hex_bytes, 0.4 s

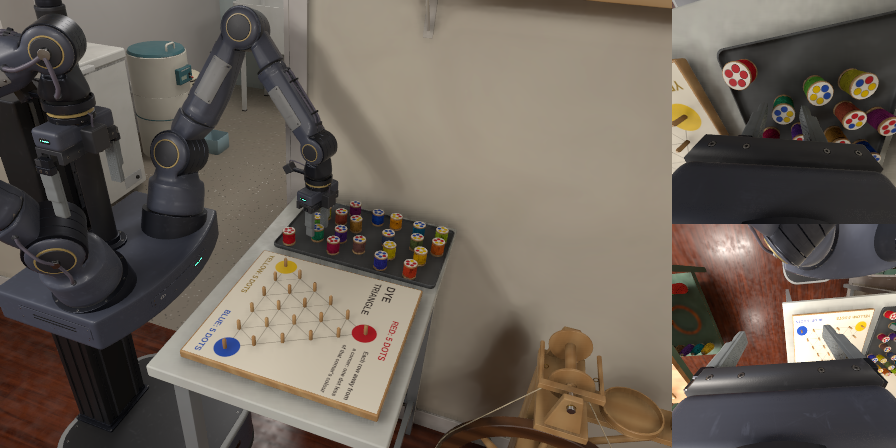R -368 420 717, 0 100 0, 35 0 94, 110. L -21 748 1129, 0 100 0, 60 0 80, 46. Base. Camera 791, 2 55 84, 100 -4 0

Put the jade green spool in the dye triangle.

8008008008008008000008007FC8A0801809801C7A800800800
